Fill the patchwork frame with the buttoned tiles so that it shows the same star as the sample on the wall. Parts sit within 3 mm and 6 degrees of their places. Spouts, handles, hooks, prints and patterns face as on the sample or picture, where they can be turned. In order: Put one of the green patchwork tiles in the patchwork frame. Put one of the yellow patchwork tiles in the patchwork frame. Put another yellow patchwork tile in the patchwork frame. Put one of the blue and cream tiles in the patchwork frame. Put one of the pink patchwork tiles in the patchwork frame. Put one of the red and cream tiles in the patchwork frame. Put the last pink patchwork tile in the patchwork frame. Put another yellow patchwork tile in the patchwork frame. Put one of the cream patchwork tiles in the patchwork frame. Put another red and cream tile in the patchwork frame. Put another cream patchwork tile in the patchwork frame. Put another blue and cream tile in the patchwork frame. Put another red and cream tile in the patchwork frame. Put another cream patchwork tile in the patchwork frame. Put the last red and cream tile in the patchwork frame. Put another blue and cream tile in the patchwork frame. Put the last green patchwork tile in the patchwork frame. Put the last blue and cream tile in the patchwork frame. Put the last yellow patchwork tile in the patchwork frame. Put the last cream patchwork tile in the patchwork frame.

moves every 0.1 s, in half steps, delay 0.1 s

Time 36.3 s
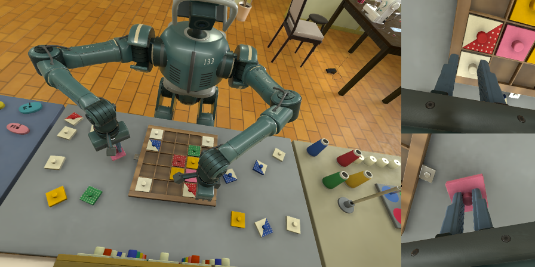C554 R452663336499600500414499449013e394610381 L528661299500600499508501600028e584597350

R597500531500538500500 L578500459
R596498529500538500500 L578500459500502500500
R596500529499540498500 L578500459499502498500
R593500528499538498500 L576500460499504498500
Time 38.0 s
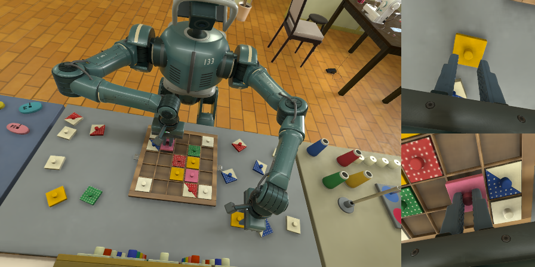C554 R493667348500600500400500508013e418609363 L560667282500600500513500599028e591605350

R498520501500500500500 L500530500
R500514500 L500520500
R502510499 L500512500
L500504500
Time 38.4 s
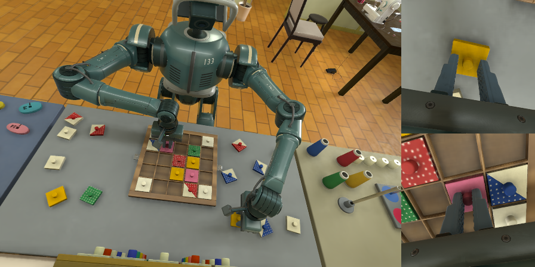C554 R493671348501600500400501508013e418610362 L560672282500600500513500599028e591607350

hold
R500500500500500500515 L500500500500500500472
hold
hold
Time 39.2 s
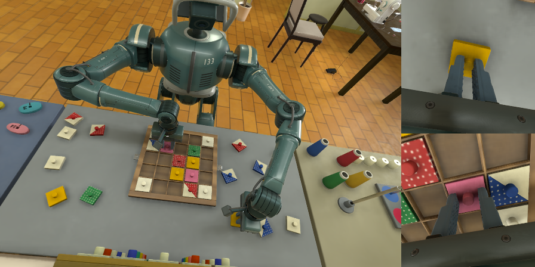C554 R493671348500600501400500508028e418610362 L560672282500600500513500599013e591607350

R479466496 L491464512
R456460490 L481456524
R427470483 L462462544
R403484478500498500500 L448474563501498502500
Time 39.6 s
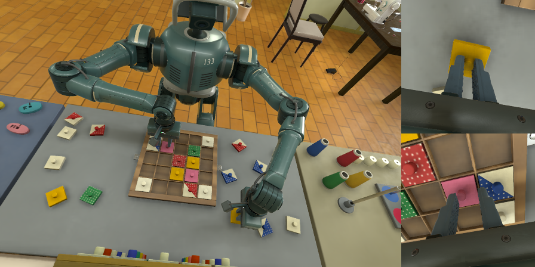C554 R486663347501600500400501508028e410607367 L557665285500600499513501599013e593601352

R392494475e426502560 L440488572e518468515
R391498473e433502560 L440496572
R390500474500498500500 L439500575502498499500
R392500475 L438500573
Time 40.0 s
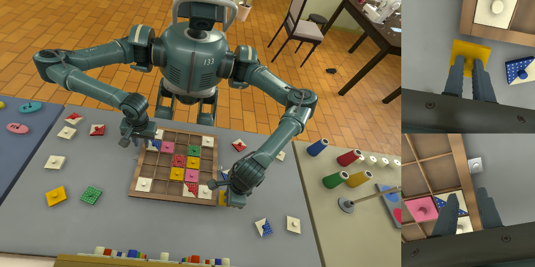C554 R463662341501600500400501507028e395608381 L544662301500600499513501599013e596595355

R392500475501498502500 L436500574501498502500
R391500473 L438500573501498502500
R392500475 L439500575
R391500473 L439500575502498499500
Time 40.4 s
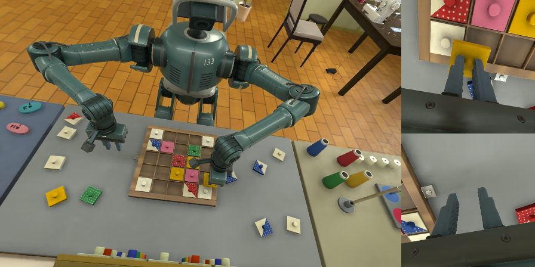C554 R436662334501600500400501506028e387611392 L529662319500600499511501599013e594592355

R391500473500498500500 L438500573
R391500473e484502529 L438500573501498502500
R392500475498498501500e490498519 L437500576501498502500
R396500473e493500516 L440500572
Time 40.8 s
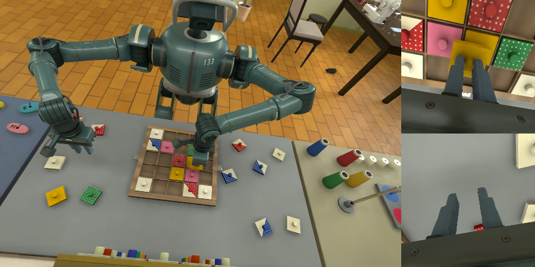C554 R416662329501600501400501505028e383612398 L518662333500600499509501600013e587589354

R408502478e497500506 L446500564
R423500481501498502500 L456500552500498500500
R447498486 L470500537
R468500492 L482500521
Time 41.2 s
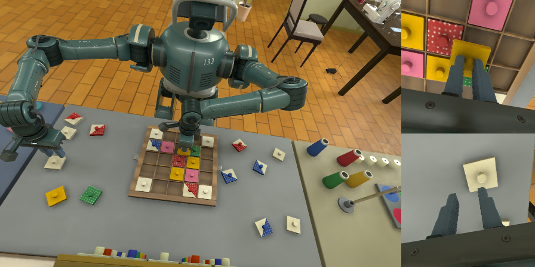C554 R397662324500600501400500504028e383612398 L507662346500600499508501600013e578586353

R486500496 L491500509
hold
hold
hold
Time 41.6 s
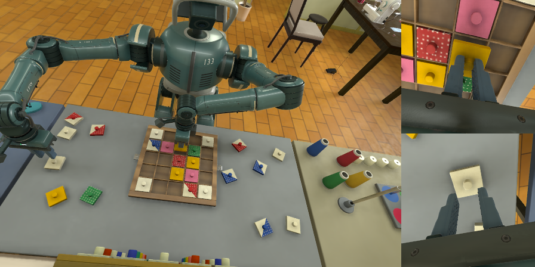C554 R394662324500600501400500503028e383612398 L506662348500600499508501600013e577586353

hold
R500510500 L502508499
R500522500497500499500 L502516499502498499500
R500534500 L502522499
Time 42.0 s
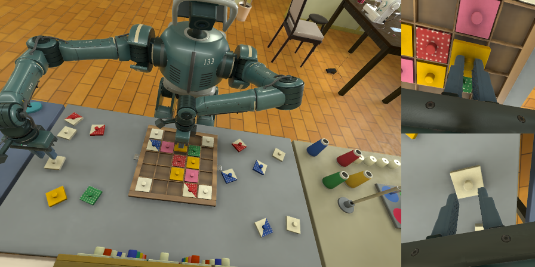C554 R394665324500600499400500503028e383613399 L506665348500600500508500600013e577587352

R500536500 L502526499e496506497
R500534500 L502524499
R500530500 L500520500
R500520500 L500514500
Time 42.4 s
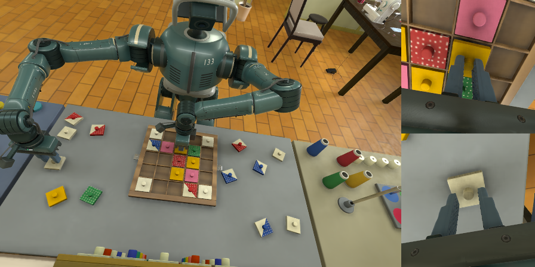C554 R394672324500600499400500503028e382615399 L506670348500600500508500600013e576589352

R500512500 L500508500
L500504500
hold
R500500500500500500472 L500502500500500500515
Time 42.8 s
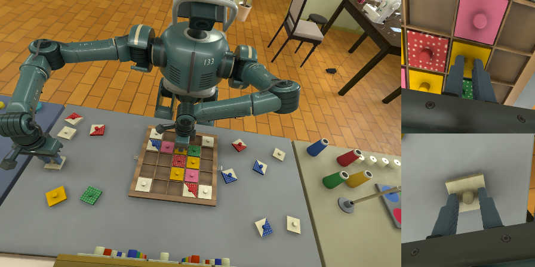C554 R394673324500600499400500503028e382616399 L506670348500600500507500600013e576589351

hold
L500500500
hold
hold
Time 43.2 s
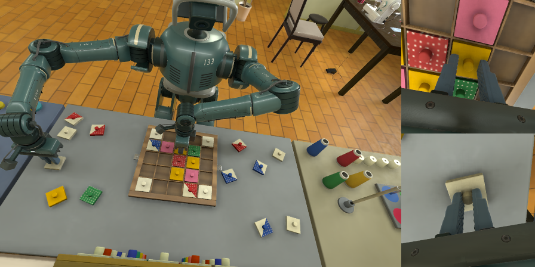C554 R394673324500600499400500503013e382616399 L506670348500600500508500600028e576589351

hold
R500498500 L500498500
R500490500 L500492500
R503478498 L503482501
R519464501 L511470503501494502500
R538456506 L525462504501488502500
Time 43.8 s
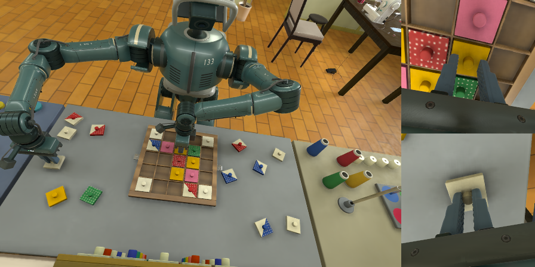C554 R396669324500600499400500503013e383614399 L507667348500600500506500600028e578587352

R567462509 L551466509500484500500
R591478511500502500500 L571476513500480500500
R604492513e510490481 L581488514500476500500
R605496515e512488477 L582496516502476499500
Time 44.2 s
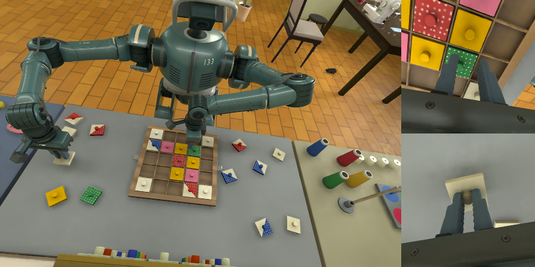C554 R411663326500600499400500504013e384612397 L518661350499600500493500600028e592584358

R606500514502502499500 L582500516502476499500
R606502514 L584502515500476500500e580502545
R606500514500502500500 L584502515500476500500e578504550
R606500514 L584500515502476499500
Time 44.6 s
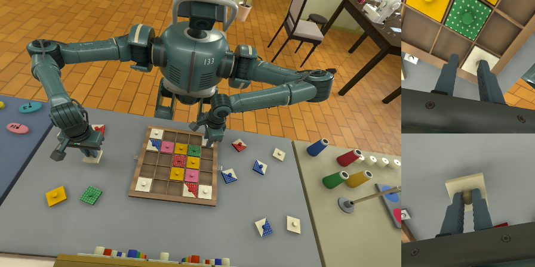C554 R434663329500600500400500505013e389611389 L536661354499600500475500597028e610585367

R605500512 L586500514502476499500
R604500513500502500500 L586500514501476497500
R606500514e549486448 L585500517499476498500
R604500513 L582500516500476500500
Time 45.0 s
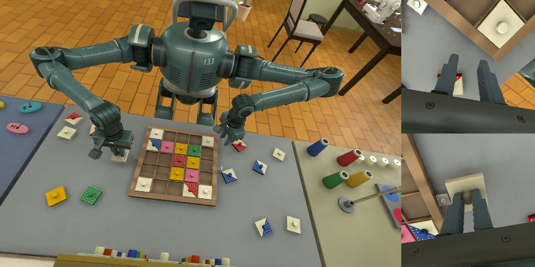C554 R457663332499600499400499507013e398609377 L555661357499600500458500591028e627591381

R591500511 L572500515502476499500
R574500509499502498500 L559500511502478499500e543548554
R551500506 L541500507500484500500
R532500505 L526500506500490500500
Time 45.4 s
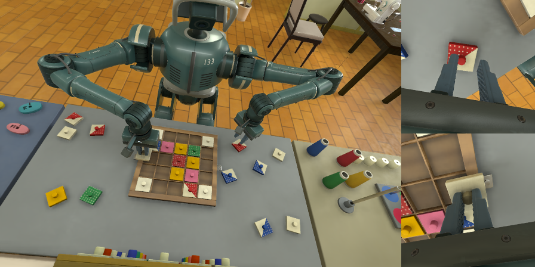C554 R475663335500600499400500507013e408608369 L569661360499600500443499582028e637601394

R514500501 L511500503501494497500
hold
L499500498
hold
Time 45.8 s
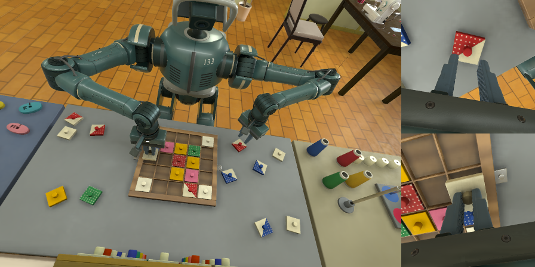C554 R478663335500600499400500508013e409608368 L571661360500600500440499580028e638602395

L500502500
R500508500502500499500 L500510500
R500514500 L502520499
R500522500 L502532499
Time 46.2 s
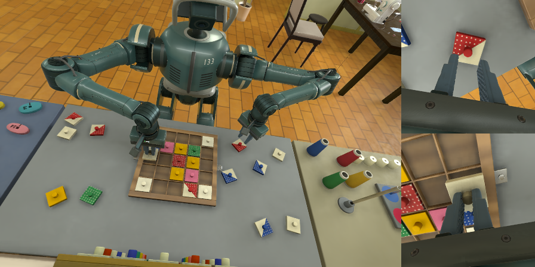C554 R478664335500600500400500508013e409608368 L571663360500600500440499580028e638603394

R500526500 L502538499497500499500
R500524500 L500536500
R500520500 L500530500e503518496
R500514500 L500520500
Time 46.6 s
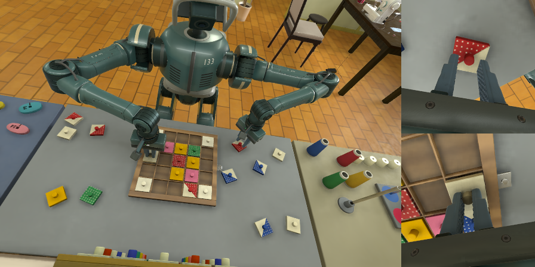C554 R478669336500600500400500508013e409611368 L571670360500600499440500580028e638605393

R500508500 L500512500
hold
hold
R500500500500500500515 L500500500500500500472
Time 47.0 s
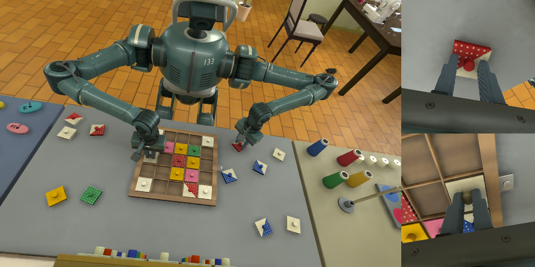C554 R478671336500600500400500508013e409611368 L571672360500600499440500580028e638606393

hold
hold
hold
hold
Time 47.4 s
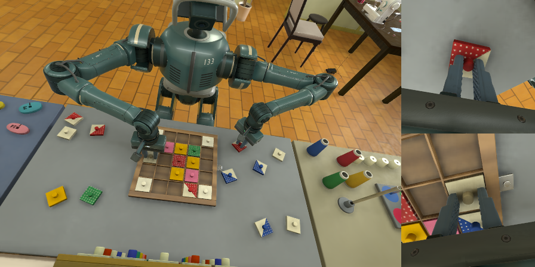C554 R478671336500600500400500508028e409611368 L571672360500600499440500580013e638606393

hold
R500498500 L500498500
R500490500 L500490500
R498478501 L498480501500502500500
R480466504500502500500 L485466502500506500500
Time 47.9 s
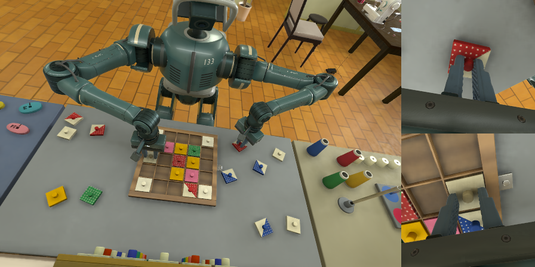C554 R477668336500600500400500508028e409610368 L571669360500600499441501581013e638606393

R457460510500504500500 L466456501500512500500
R428470519502506499500 L436462501500518500500
R404484526502506499500 L412476503500522500500
R392494528500506500500 L399488503502524499500e423444410
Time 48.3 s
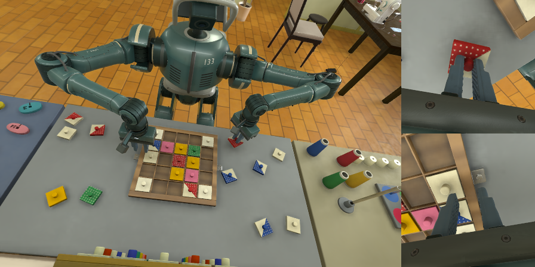C554 R463662339501600500401501511028e397609378 L559663360500600499451501587013e630597382

R392498528501506502500 L399496503501524502500e413452418
R395500529501506502500 L400502505501522502500e410464424
R395502529501506502500 L399502503501524502500e402472431
R394502527500506500500 L399500503498524501500
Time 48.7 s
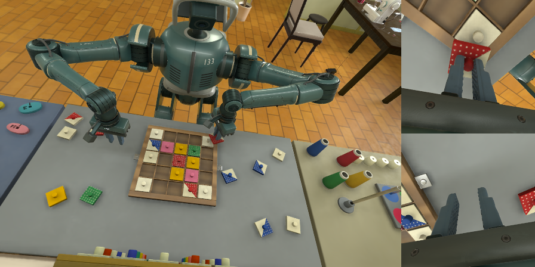C554 R440662345500600500401500516028e384611396 L537662361500600500467500595013e610588365

R394500527500506500500 L399500503498524501500
R395500529501506502500 L399500503501524502500
R394500527501506502500 L399500503501524502500
R394500527502506499500 L399500503499524503500e400496473
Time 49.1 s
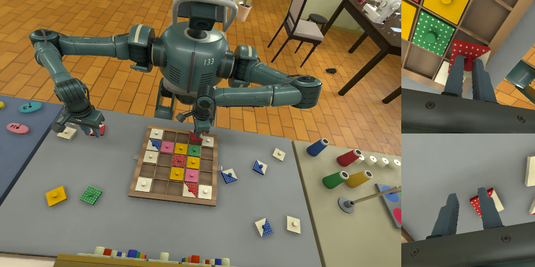C554 R417662351500600500402500520028e377615415 L515662362500600500485500599013e587587355

R397500525502506499500 L403500503498524501500
R408500524501506502500 L413500505500524500500
R424502519501506502500 L429500503500522500500
R446500514 L451500502499518503500
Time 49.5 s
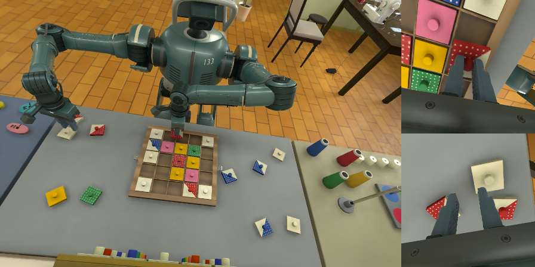C554 R397662355500600501403500525028e375617427 L497662363500600500503500600013e568588351

R468500509500504500500 L471500502499512503500
R486500503 L488500500
hold
hold
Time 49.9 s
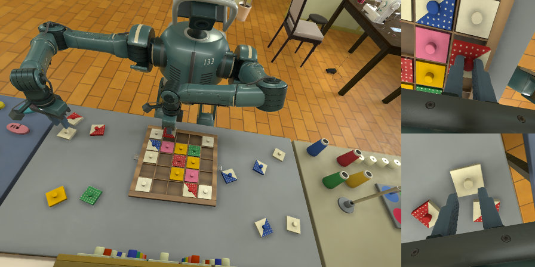C554 R392662356500600501404500526028e375617430 L493662363499600500508500600013e565588351

hold
hold
R499510498498500501500 L500508500499500498500
R498520497 L501516497501500497500
R499532498498498501500 L501522497
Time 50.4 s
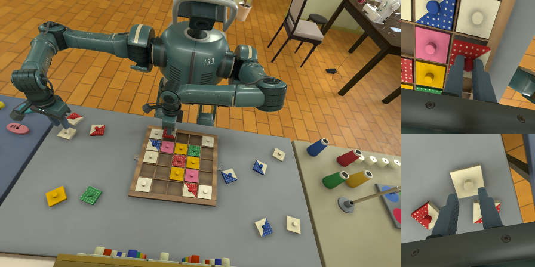C554 R392664356500600500404500526028e375617430 L493664363500600500508500600013e564589351

R499536498 L502526499499498498500
R500534500 L501524502
R500528500 L500520500500500500500
R500520500 L500514500
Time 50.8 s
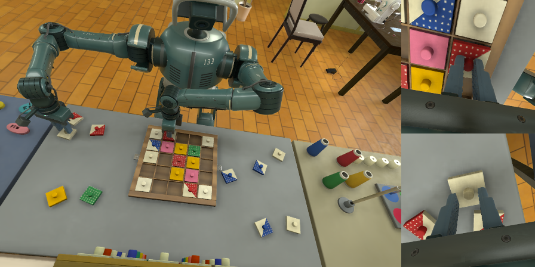C554 R392672356500600500403500525028e375618430 L493669363501600500507500600013e563591350

R500512500 L500508500
hold
hold
R500500500500500500472 L500500500500500500515
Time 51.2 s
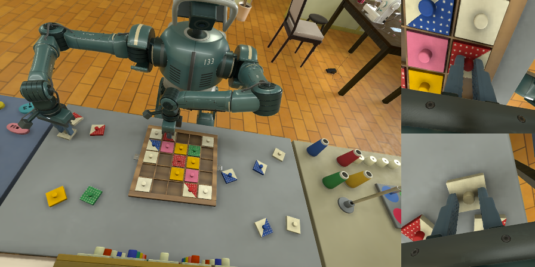C554 R392673356500600499403500525028e375618430 L493670363501600500507500600013e563592350

hold
hold
hold
hold
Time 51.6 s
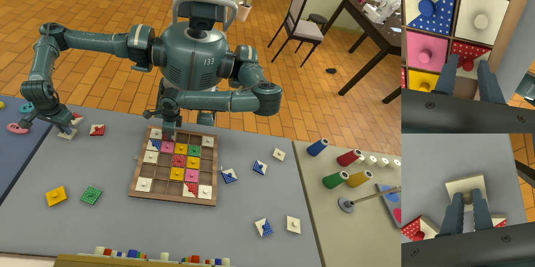C554 R392673356500600499403500525013e375618430 L493670363501600500507500600028e563592350

hold
R500498500
R500490500 L500492500
R502478499 L502482499
R516464500 L513468495500494500500
R538456502501498502500 L529460491500486500500
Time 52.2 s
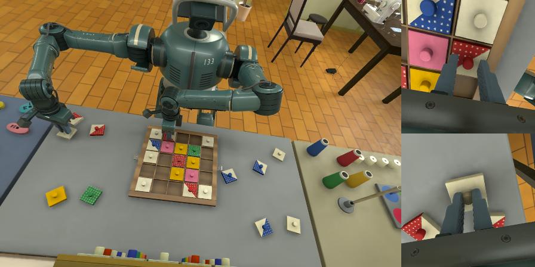C554 R393670356500600499403500526013e375618430 L493667363501600500507500600028e565590350

R567464502501496502500 L556468485500480500500
R591478502500496500500 L577480478500474500500e581480514
R600490504500496500500e504488461 L588490474500472500500e590486519
R601498505502496499500 L588496474500472500500e589496519
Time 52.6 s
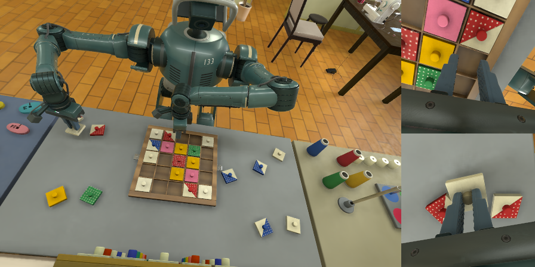C554 R408663357499600499403499523013e376616423 L507661359500600500490500600028e581586353

R603500505501496497500 L588500474502472499500e589502524
R605500504499496498500 L588500474502472499500
R605500504500496500500 L589500476500472500500
R605500504500494500500 L589500476499472498500
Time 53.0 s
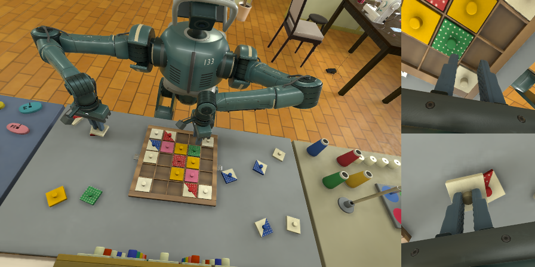C554 R431663358499600499402499520013e379613409 L526661353500600500469500595028e601588360

R602500503 L588500474499472498500
R602500503500496500500e539478414 L588500474500472500500
R603500505500496500500 L588502474502472499500
R605498504499496498500 L588500474502472499500e562516550
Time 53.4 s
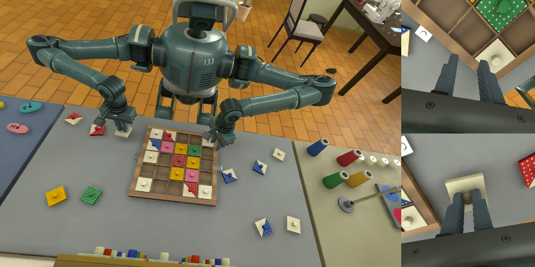C554 R453663359499600500401499517013e388609390 L545661348500600500450500587028e617592370

R602500503499496498500 L588500474499472498500e559516552
R602500503500494500500 L589500476499472498500e554522552
R605500504500494500500 L591500475499472498500e550526552
R605500504 L590500473500472500500e542524550
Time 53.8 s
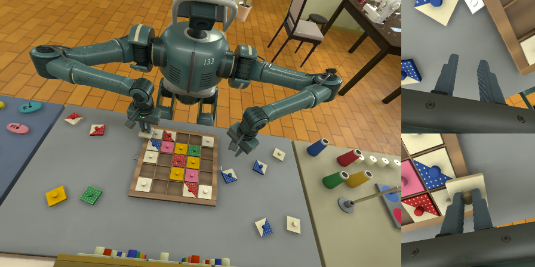C554 R476663360498600500401499513013e405605372 L564661342500600500433500574028e629597381

R605500504499496498500 L589500476500472500500
R602500503499494498500 L587500475499472498500
R591500502 L577500478499474498500
R573500503500496500500 L563500481500476500500
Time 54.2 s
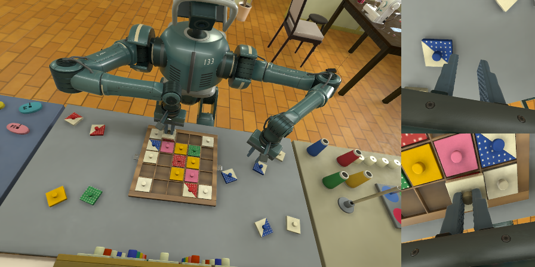C554 R498663361499600499400499510013e425604360 L583661337500600500419500559028e636602390

R549500502 L543500487500480500500
R530500500 L526500493500486500500
R513500499501498497500 L511500496
hold
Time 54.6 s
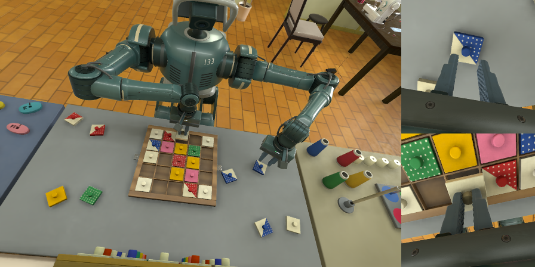C554 R508663362499600500400499508013e433604358 L591661334499600500412499547028e638604393

hold
L498500501
hold
hold
R498506501 L500510500
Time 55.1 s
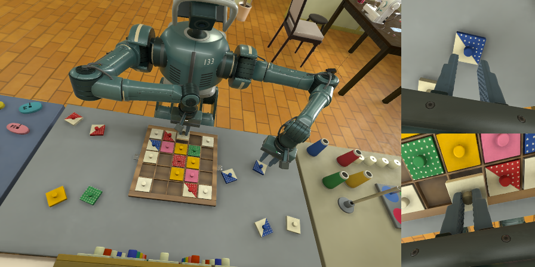C554 R508663362500600500400500507013e432604358 L591661334500600500412500547028e638604393

R498514501 L500520500499498498500
R498522501 L500532500
R500526500 L500536500
R500524500 L500534500
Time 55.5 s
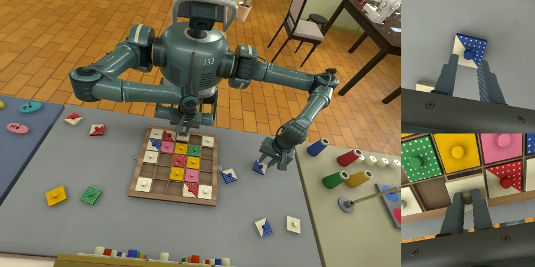C554 R508666362500600500400500508013e432606357 L591666334500600500412500547028e638606393

R500520500 L500528500
R500514500 L500520500
R500508500 L500512500
R500504500 L500506500
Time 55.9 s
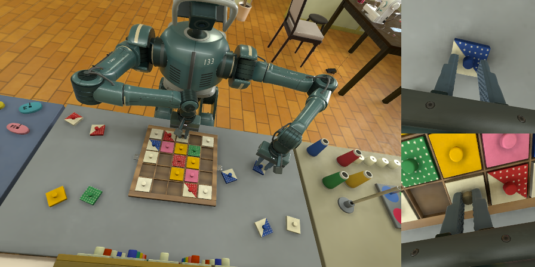C554 R508670362500600500400500508013e432608357 L591672334500600500412500547028e638607392

hold
hold
R500500500500500500515 L500500500500500500472
hold
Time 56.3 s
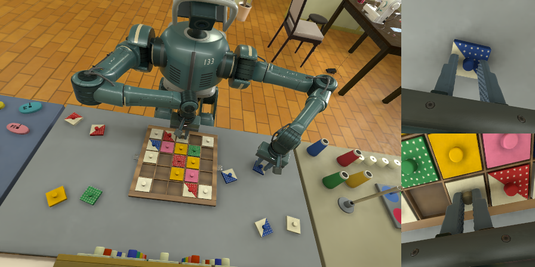C554 R508671362500600500400500507013e432608357 L591672334500600500412500547026e638607392

hold
hold
R500498500 L500498500
R500490500 L500490500
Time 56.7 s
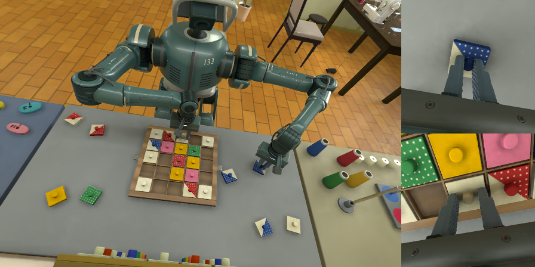C554 R508671362500600500400500507028e432608357 L591672334500600500412500547013e638607392

R496478500 L497480499500502500500
R480466502499502498500 L486466496500506500500
R461460503500506500500 L470456491502514499500
R432470506500508500500 L441462485500520500500
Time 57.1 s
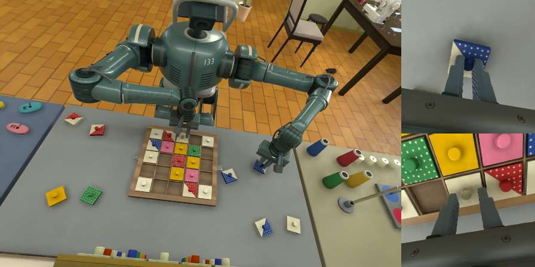C554 R504664362500600500400500509028e428605359 L588666333500600500414500551012e636605390

R408482508500508500500 L419476478500526500500
R396492510500510500500 L409488475500528500500
R398498511501510502500 L407496476500528500500
R398502511501510502500 L407500476500528500500
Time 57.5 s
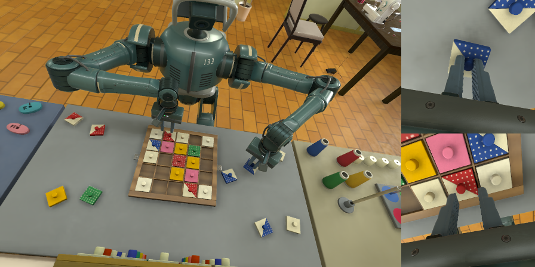C554 R485662363500600499401500516028e407605370 L572662329501600500424501565012e626599376

R397502512500510500500e407510584 L407500476500528500500
R397500512500510500500e416508592 L409500475499528503500
R397500512501510502500 L409500475499528503500
R397500512501510502500 L409500475498528501500
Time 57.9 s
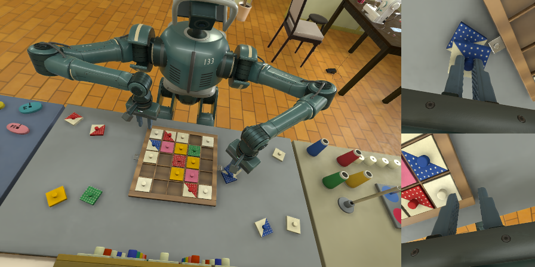C554 R463662365500600499403500523028e388608390 L552662324500600500440500580012e612596363

R399500512500510500500 L409500475498528501500e422492454
R398500513500510500500 L407500476500528500500
R398500513501510502500 L407500476500528500500
R398500513503510501500 L409500475498528501500
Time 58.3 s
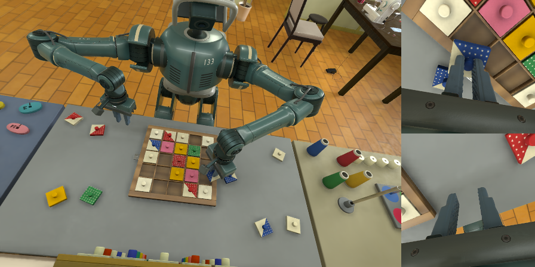C554 R440662368500600499405500530028e377614414 L532662319501600501458500591012e594596354

R398500513500510500500 L409500475498528501500
R396500514500510500500 L406498475498528501500
R397502516501510502500 L407500476498528501500
R399502515501510502500 L409500475498528501500
